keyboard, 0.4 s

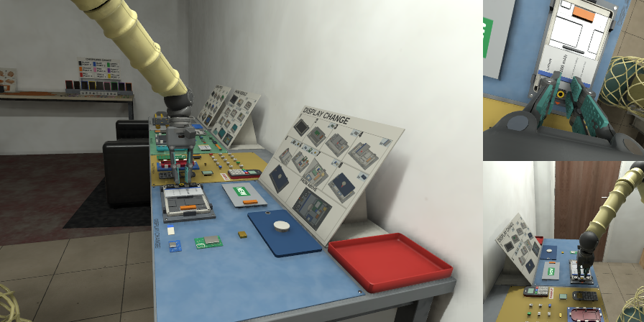R -161 304 818, 8 97 -24, -95 1 -30, 20. Base. Camera 354, 2 29 96, 100 -5 0

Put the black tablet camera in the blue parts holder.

> f8 x1
